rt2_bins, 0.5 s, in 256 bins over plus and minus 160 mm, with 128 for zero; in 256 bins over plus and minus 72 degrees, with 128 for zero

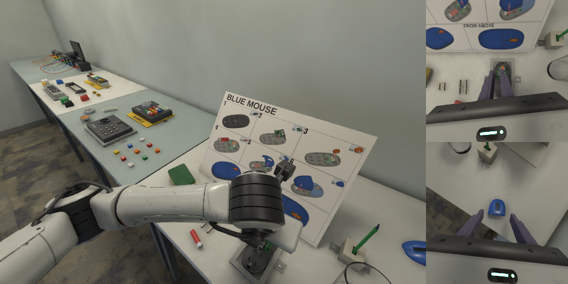R 369 -526 896, 8 33 -94, 97 -24 0, 74. L 390 -104 904, 36 -23 -90, -52 -86 1, 15. Base. Camera 157 3 1328, 81 3 -59, 3 -100 0

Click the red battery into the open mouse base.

0 128 128 128 128 128 128 107 124 194 135 129 129 191 201 128 128 128
